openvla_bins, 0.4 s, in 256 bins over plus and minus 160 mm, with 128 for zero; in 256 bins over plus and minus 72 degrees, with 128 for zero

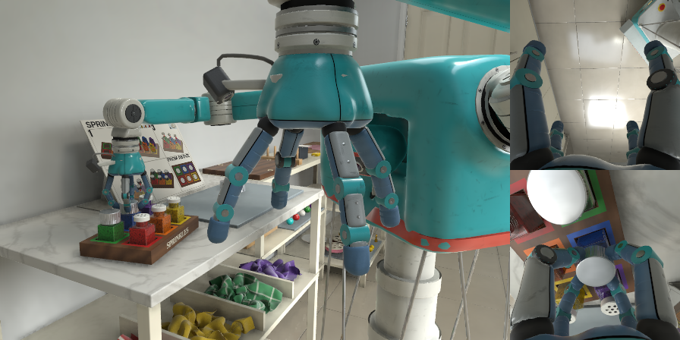R -295 82 915, 0 98 18, -19 -18 97, 35, tips 0 -23 121, 24 0 122, 0 25 122, -23 0 122. L 43 40 310, -1 98 18, -27 -18 95, 126, tips 0 73 123, 73 0 123, 0 -73 123, -73 0 123. Base. Camera 335, 1 -98 -18

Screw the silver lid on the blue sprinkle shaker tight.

128 126 128 128 128 129 68 128 111 137 155 126 144 128 156 145 101 126 145 128 128 128 128 128 128 255 128 128 128 128 128 128 128 128 128 128 128 128 128 128 128
